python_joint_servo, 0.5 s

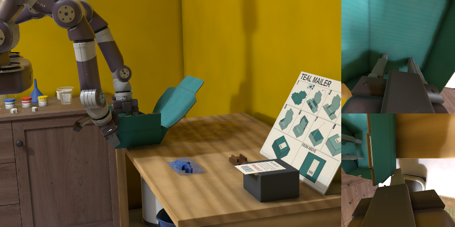R joints 14 29 78 69 107 35 -127, 411 -147 817, 35 47 -81, 20 -88 -43, 0. L joints -13 59 30 68 23 22 -97, 492 62 798, 1 -16 -99, -100 -3 -1, 57. Torso joints 782. Base. Camera 133 -2035 1322, 24 95 -21, 97 -25 -4
right.servo_j([0.251, 0.506, 1.360, 1.201, 1.869, 0.610, -2.212])
right.gripper.move(0.000)
left.servo_j([-0.225, 1.030, 0.516, 1.192, 0.404, 0.380, -1.691])
left.gripper.move(0.057)
torso.move(0.782)
base.move(0.000, 0.000, 0.000)

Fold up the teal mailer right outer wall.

right.servo_j([0.184, 0.741, 0.820, 1.384, 1.291, 0.576, -1.432])
left.servo_j([-0.220, 1.052, 0.529, 1.170, 0.440, 0.374, -1.742])
